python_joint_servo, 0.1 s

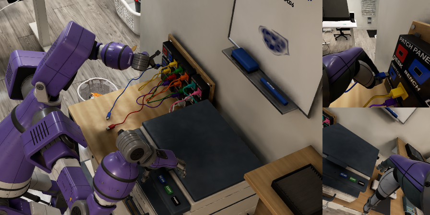R joints 63 87 30 99 -89 115 -172, 341 -481 459, 0 0 -100, 100 0 0, 96, tips 15 -12 123, 21 106 124, 4 106 125, -13 107 122. L joints 101 44 -73 91 25 -101 147, 652 320 168, 60 6 -80, 10 -100 0, 3, tips 16 -33 124, 16 -58 125, 7 -45 63, -10 -43 56. Torso joints 363. Base. Camera -61 -1308 1675, 30 64 -71, 92 -38 4
right.servo_j([1.096, 1.526, 0.522, 1.723, -1.549, 2.003, -2.998])
right.gripper.move(0.096)
right.move_thumb(0.015, -0.012, 0.123)
right.move_index(0.021, 0.106, 0.124)
right.move_middle(0.004, 0.106, 0.125)
right.move_ring(-0.013, 0.107, 0.122)
left.servo_j([1.754, 0.761, -1.267, 1.595, 0.441, -1.765, 2.566])
left.gripper.move(0.003)
left.move_thumb(0.016, -0.033, 0.124)
left.move_index(0.016, -0.058, 0.125)
left.move_middle(0.007, -0.045, 0.063)
left.move_ring(-0.010, -0.043, 0.056)
torso.move(0.363)
base.move(0.000, 0.000, 0.000)

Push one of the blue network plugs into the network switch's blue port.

right.servo_j([1.096, 1.522, 0.524, 1.725, -1.552, 2.005, -2.998])
left.servo_j([1.761, 0.759, -1.280, 1.588, 0.443, -1.757, 2.576])
left.gripper.move(0.000)
left.move_thumb(0.017, -0.059, 0.113)
left.move_index(0.021, -0.031, 0.112)
left.move_middle(0.006, -0.045, 0.063)
